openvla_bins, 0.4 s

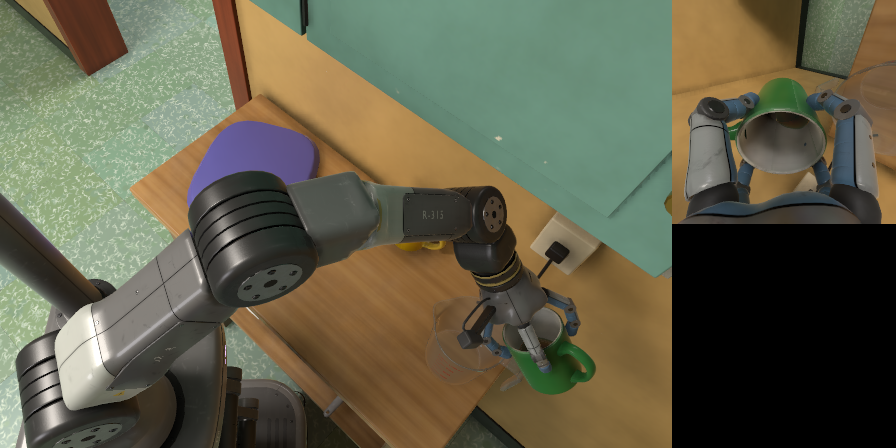R 267 157 691, 51 73 45, 3 -54 84, 70, tips 0 -41 123, 39 0 123, 0 42 123, -46 0 123. Camera 918, 2 -49 -87

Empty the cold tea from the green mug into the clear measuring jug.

126 129 132 97 161 109 112 128 127 129 128 129 128 129 129 128 128 129 128
